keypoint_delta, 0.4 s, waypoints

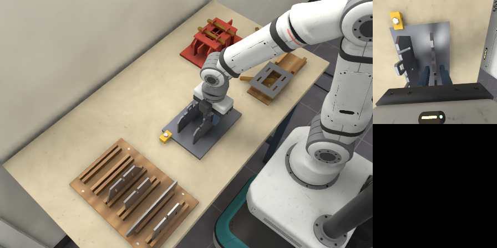R 75 863 567, 0 100 0, 76 0 -66, 26. Camera 928, 0 85 53, 100 0 0

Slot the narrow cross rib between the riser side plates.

R485439482
